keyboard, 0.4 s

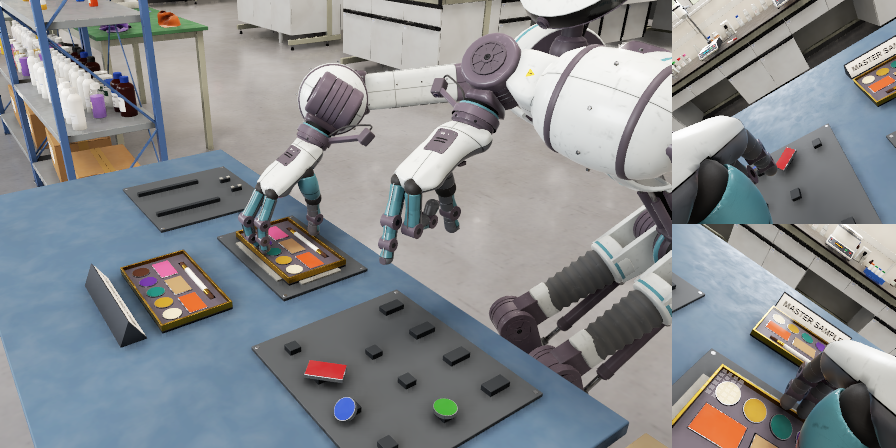R -88 516 983, -1 100 0, -83 -1 -56, 87, tips 21 3 154, 30 110 155, 5 111 155. L 122 412 775, 0 100 -1, 74 1 67, 85, tips 21 14 151, 21 -129 153, 8 -54 93. Camera 554, 0 45 89, 100 0 0

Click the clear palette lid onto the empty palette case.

R> r2 z9 thumb 0 -2 -1 index 0 6 0 middle 0 7 0
